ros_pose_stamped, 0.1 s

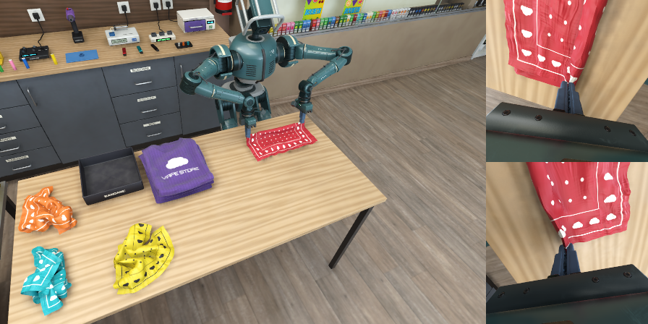R 366 -181 52, 18 -1 -98, 98 -1 18, 2. L 367 174 53, 19 0 -98, -98 1 -19, 2. Base. Camera 1435 -786 1102, -61 34 -72, 43 90 6
right_pose: {position: {x: 0.3658, y: -0.1806, z: 0.0520}, orientation: {x: 0.707, y: 0.701, z: 0.061, w: 0.065}}
right_gripper: {position: 0.0024}
left_pose: {position: {x: 0.3675, y: 0.1739, z: 0.0533}, orientation: {x: -0.702, y: 0.706, z: -0.067, w: 0.067}}
left_gripper: {position: 0.0015}
base: {forward: 0.0000, left: 0.0000, turn_left: 0.000}

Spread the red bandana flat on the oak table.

right_pose: {position: {x: 0.3491, y: -0.1806, z: 0.0409}, orientation: {x: 0.706, y: 0.700, z: 0.073, w: 0.075}}
right_gripper: {position: 0.0000}
left_pose: {position: {x: 0.3522, y: 0.1737, z: 0.0413}, orientation: {x: -0.701, y: 0.705, z: -0.077, w: 0.075}}
left_gripper: {position: 0.0000}
base: {forward: 0.0000, left: -0.0001, turn_left: 0.000}
